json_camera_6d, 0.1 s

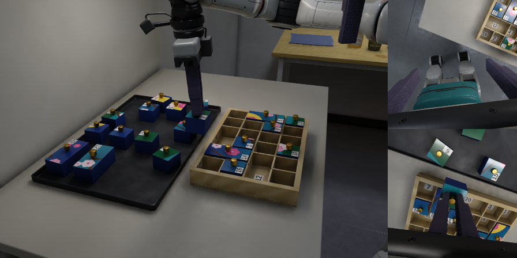R 9 -49 797, 11 88 46, 15 -47 87, 13. L 237 -104 445, 1 88 48, -19 -47 86, 128. Base. Camera 484, -1 -88 -48
{"right": {"position": [0.009, -0.049, 0.797], "rotation": [-0.982, 0.027, 0.186, 0.151, -0.475, 0.867], "gripper": 0.013}, "left": {"position": [0.237, -0.104, 0.445], "rotation": [-0.983, 0.094, -0.160, -0.186, -0.470, 0.863], "gripper": 0.128}, "base": [0.000, 0.000, 0.000]}

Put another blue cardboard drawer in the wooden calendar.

{"right": {"position": [0.058, -0.040, 0.779], "rotation": [-0.980, 0.038, 0.193, 0.153, -0.471, 0.869], "gripper": 0.000}, "left": {"position": [0.237, -0.105, 0.445], "rotation": [-0.983, 0.094, -0.161, -0.186, -0.470, 0.863], "gripper": 0.128}, "base": [0.000, 0.000, 0.000]}
